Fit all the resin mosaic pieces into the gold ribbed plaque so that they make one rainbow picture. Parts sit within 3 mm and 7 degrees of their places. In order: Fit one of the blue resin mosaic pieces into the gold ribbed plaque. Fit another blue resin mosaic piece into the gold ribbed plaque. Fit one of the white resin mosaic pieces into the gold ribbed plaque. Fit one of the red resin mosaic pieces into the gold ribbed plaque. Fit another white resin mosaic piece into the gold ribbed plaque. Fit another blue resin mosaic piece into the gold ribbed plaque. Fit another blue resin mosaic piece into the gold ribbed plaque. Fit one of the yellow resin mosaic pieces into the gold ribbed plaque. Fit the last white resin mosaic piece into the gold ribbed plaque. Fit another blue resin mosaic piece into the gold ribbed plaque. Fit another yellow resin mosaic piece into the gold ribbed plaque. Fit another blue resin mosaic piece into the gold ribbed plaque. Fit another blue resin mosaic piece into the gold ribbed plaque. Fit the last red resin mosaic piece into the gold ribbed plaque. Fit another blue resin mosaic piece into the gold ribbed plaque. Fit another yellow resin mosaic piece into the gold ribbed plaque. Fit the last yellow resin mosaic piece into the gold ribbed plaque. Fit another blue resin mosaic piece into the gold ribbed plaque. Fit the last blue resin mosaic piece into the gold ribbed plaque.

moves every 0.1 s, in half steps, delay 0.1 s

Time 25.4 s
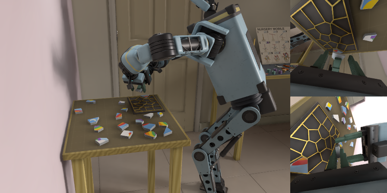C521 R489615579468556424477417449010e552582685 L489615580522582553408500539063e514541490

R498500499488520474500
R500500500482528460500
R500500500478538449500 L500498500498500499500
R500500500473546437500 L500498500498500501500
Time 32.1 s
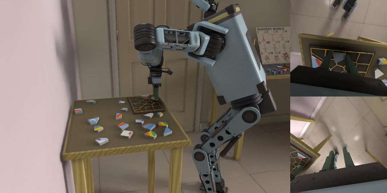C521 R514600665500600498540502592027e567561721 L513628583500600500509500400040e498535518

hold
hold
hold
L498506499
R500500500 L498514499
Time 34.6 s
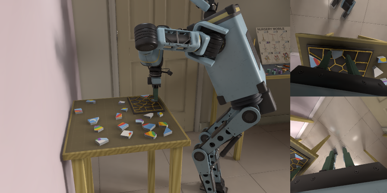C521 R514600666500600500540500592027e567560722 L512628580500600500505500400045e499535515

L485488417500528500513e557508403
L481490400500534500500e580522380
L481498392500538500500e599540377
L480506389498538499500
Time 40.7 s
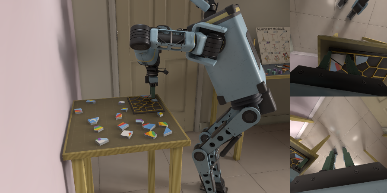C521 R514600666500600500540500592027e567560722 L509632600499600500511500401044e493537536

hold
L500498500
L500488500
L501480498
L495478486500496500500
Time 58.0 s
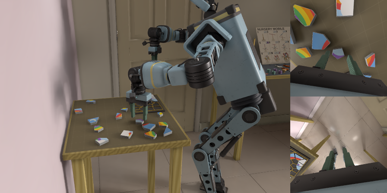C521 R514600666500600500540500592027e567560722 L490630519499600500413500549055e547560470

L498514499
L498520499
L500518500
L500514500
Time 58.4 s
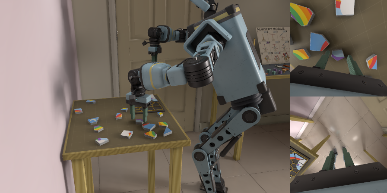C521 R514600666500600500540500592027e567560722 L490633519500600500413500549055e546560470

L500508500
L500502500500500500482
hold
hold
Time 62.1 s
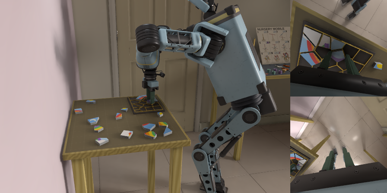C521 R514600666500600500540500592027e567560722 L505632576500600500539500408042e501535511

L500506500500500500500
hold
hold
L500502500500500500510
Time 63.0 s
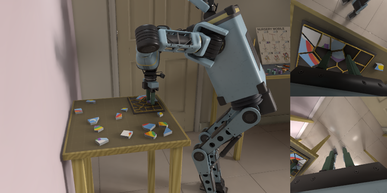C521 R514600666500600500540500592027e567560722 L505633577499600500540500408047e500536512

L499478498500502500500
L493476488500510500500
L484480473500522500500
L474484452501538498500
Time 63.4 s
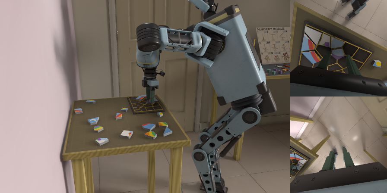C521 R514600666500600500540500592027e567560722 L504629575499600500537500407047e502534510

L464486432501552498505
L459488421500562500500
L454492415500568500500
L455496413500568500500
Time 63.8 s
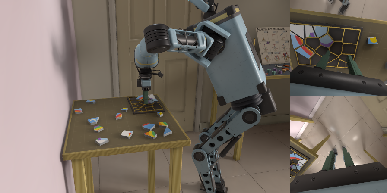C521 R514600666500600500540500592027e567560722 L496625560500600500495500400052e515535491

L453500413500570500500
L453502413499570502500
L453500413499570502500
L453500413498570499500
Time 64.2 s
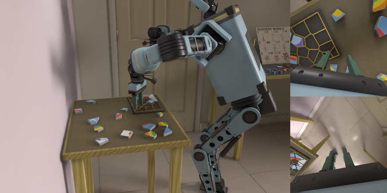C521 R514600666500600500540500592027e567560722 L486625541499600501447501415052e527543479

L451500410498572499500
L451500410499572502500
L452500409499572502500e522516487
L450500408498574501500
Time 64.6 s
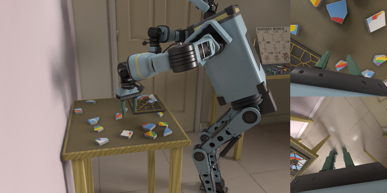C521 R514600666500600500540500592027e567560722 L476625524500600501414501448052e533549475

L450500410498574501500
L450502408499574502500
L450500408499574502500
L451504410498572501500e478482513
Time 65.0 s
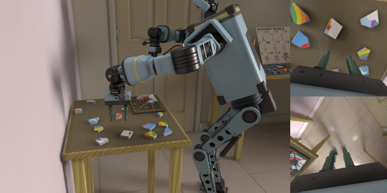C521 R514601666500600500540500592027e567560722 L466625503500600501400500500052e534549474

Re499502498 L451508412498570499500e468480520
L454512417500566500500e460482527
L457518422499564502500
L467516437499550502500
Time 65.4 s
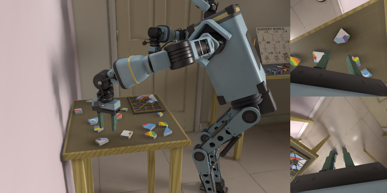C521 R514600666500600500540500592027e567560722 L456627485500600501413500549052e528545478

L479510461499532502500
L489506478498518501500
hold
L499502498
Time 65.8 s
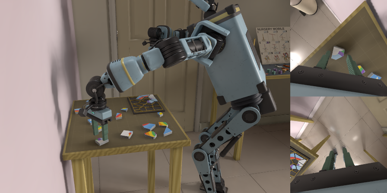C521 R514600666500600500540500592027e567560722 L451629475500600500429499571052e522545483

hold
hold
L500508500
L500518500
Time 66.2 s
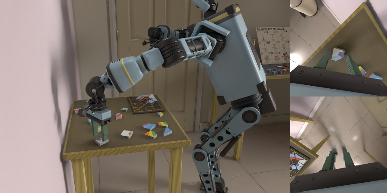C521 R514600666500600500540500592027e567560722 L450630475499600500429500571052e521545484

L500520500
L500516500
L500510500
L501506498500500500482
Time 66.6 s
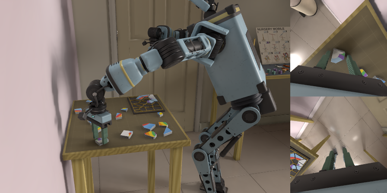C521 R514600666500600500540500592027e567560722 L451634475500600500429500571052e520546485

hold
hold
hold
L500498500
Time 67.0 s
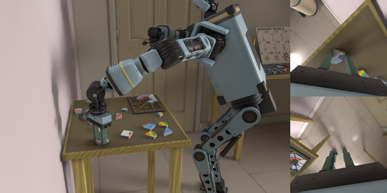C521 R514600666500600500540500592027e567560722 L451634475500600500429500571038e520546485

L500490500500500500495
L501482502
L507476514500496500500
L518476527501492498500
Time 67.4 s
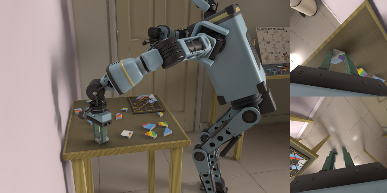C521 R514600666500600500540500592027e567560722 L451632475499600500429500571038e521545484

L531478546502486499500
L543482563502480501500
L553484582500476500500
L560488595501472498500
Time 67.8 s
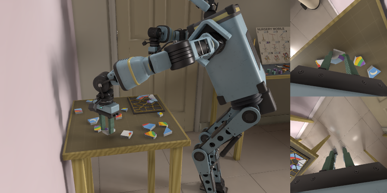C521 R514600666500600500540500592027e567560722 L458627487499600500421499561038e529546477

L562492599501470498500
L564496600501470498500
L565498598502470501500
L565500598502470501500
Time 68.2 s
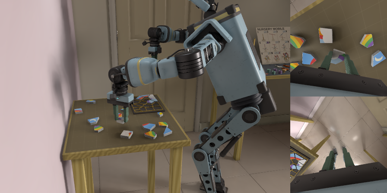C521 R514600666500600500540500592027e567560722 L473625510499600500408499540038e539554472

L565500598501470498500
L564500600501470498500
L564500600501470498500
L565502598502470499500
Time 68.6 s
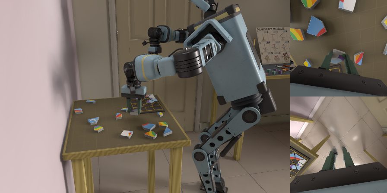C521 R514600666500600500540500592027e567560722 L486625529499600500402499522038e537552473

L565500598502468499500e438448537
L565500598501468498500e428448551
L564504600501470498500
L563508598501470498500
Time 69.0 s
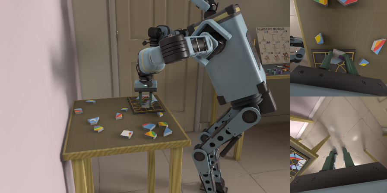C521 R514600666500600500540500592027e567560722 L500625550499600500400499499038e525541481

L556510585501474498500
L544512568502480499500
L529512545502486499500
L518510527500490500500
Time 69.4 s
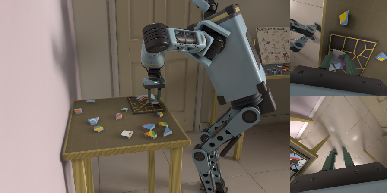C521 R514600666500600500540500592027e567560722 L511628568499600500402499481038e507533501

L507504514500496500500
hold
L500500500
hold
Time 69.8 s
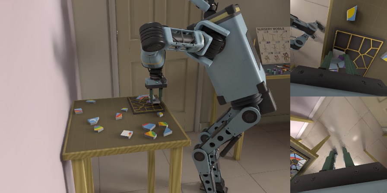C521 R514600666500600500540500592027e567560722 L512628570499600500402499479038e505533504

L500502500
L500508500
L501514498e498514499
L501516498
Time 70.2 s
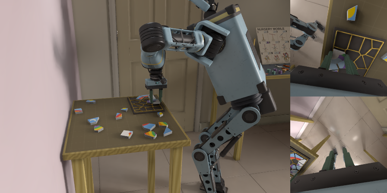C521 R514600666500600500540500592027e567560722 L512629569499600500402499479038e505533504

L501514498
L500510500
L500508500
L500506500
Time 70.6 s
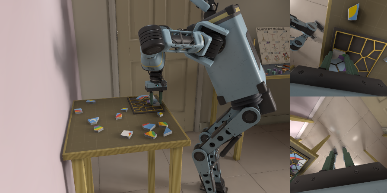C521 R514600666500600500540500592027e567560722 L512632569499600500402499479038e504536504

hold
hold
L500500500
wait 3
L500500500500500500510
L500500500500500500505
hold
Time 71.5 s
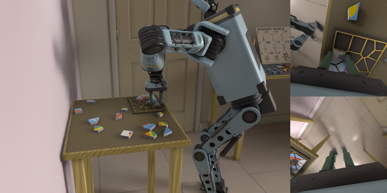C521 R514600666500600500540500592027e567560722 L512632569499600500402499479048e504536505

hold
L500496500
L500486500
L497480497500498500500
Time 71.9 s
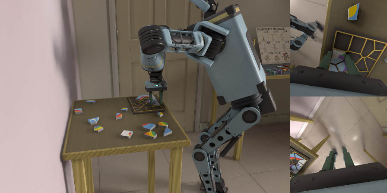C521 R514600666500600500540500592027e567560722 L512632569499600500402499479043e504536505

L489478489500490500500
L474480474500482500500
L457484458500472500500
L443486443500464500517
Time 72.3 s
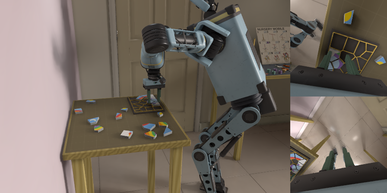C521 R514600666500600499540500592027e567560722 L508627565499600500405499470043e508534500

L429490431500454500500
L421494425500448500500
L419498423500448500500e546530452
L419500423498448499500e534526468
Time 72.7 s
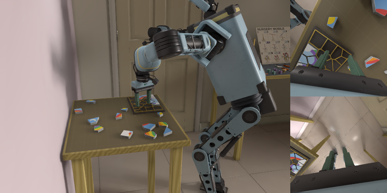C521 R514600666500600500540500592027e567560722 L490625548500600501424500435060e521540484

L420502421498448499500
L420500421498448501500
L420500421499446502500
L417500422499446502500
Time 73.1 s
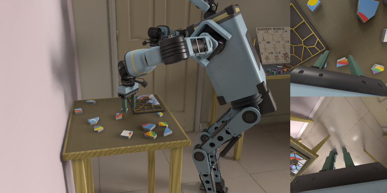C521 R514600666500600500540500592027e567560722 L475625533500600500451500413060e525542481

L417500422498448499500
L418502420498448499500
L418508420499448502500
L425512426499450502500
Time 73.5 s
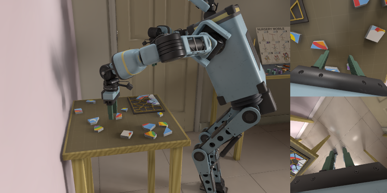C521 R514600666500600500540500592027e567560722 L457626516500600500490500401060e522541484

L436514437498458501500
L450516454498468501500
L467514470499480502500
L480508482499488502500
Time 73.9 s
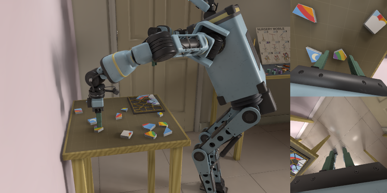C521 R514600666500600500540500592027e567560722 L444629504500600500519500402060e514541491

L492504492
hold
hold
L500508500
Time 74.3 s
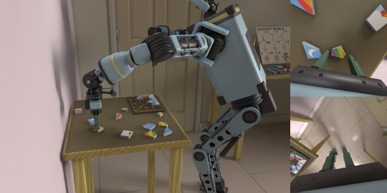C521 R514600666500600500540500592027e567560722 L443630502499600500522500402060e512542493

L500516500
L500516500
L500512500
L500508500
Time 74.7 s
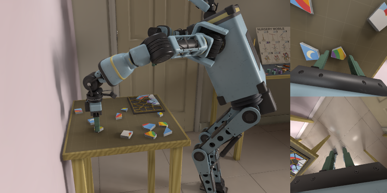C521 R514600666500600500540500592027e567560722 L443632502499600500522500402060e511542493

L500504500500500500482
hold
hold
hold
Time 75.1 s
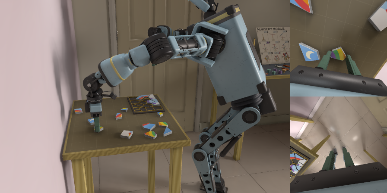C521 R514600666500600500540500592027e567560722 L443633502499600500522500402047e511543494

hold
L500492500
L501482502500502500500
L509476513500514500500
L519474528501528498500
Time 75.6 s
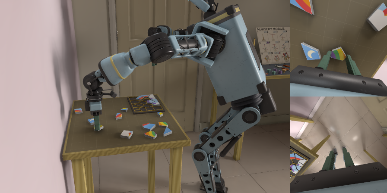C521 R514600666500600500540500592027e567560722 L443631502499600500520500402047e512542493

L531476548501546498500
L543480565501562498500e523496475
L554484583500580500500
L564488594500592500500
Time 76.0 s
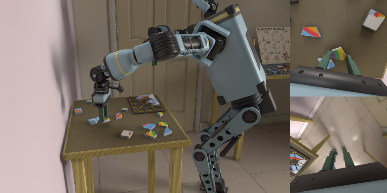C521 R514600666500600500540500592027e567560722 L451626514500600500481500402047e516540489

L568494601501600498500
L566496601501600498500
L566498601502598499500
L566500601502598499500
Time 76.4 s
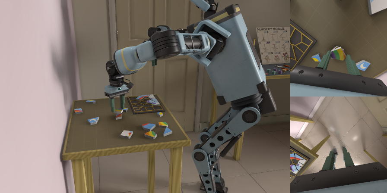C521 R514600666500600500540500592027e567560722 L465624536500600499419499441047e517538488

L566500601501598498500
L566500601500598500500e466484543
L568500603502600501500e461486554
L566500601501598498500e459480561
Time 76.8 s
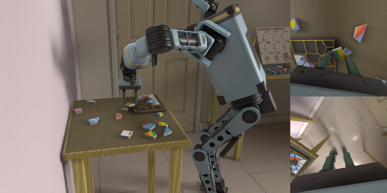C521 R514600666500600500540500592027e567560722 L482625560499600500402499522047e509534498

L566500601501598498500e455482577
L565506596500596500500
L554508585502584501500
L545514566502566499500
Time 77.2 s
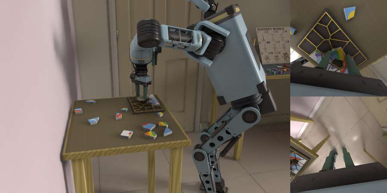C521 R514600666500600500540500592027e567560722 L494625579499600499434500575047e502530511

L529510545502544499500
L518506527500528500500
L509504513
hold
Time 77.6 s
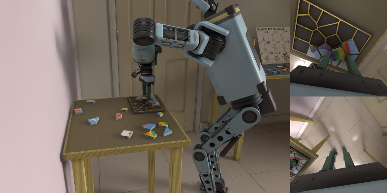C521 R514600666500600500540500592027e567560722 L500627588500600500460500592047e497530523

L500500500502500501500
hold
L500500500500500500500
hold
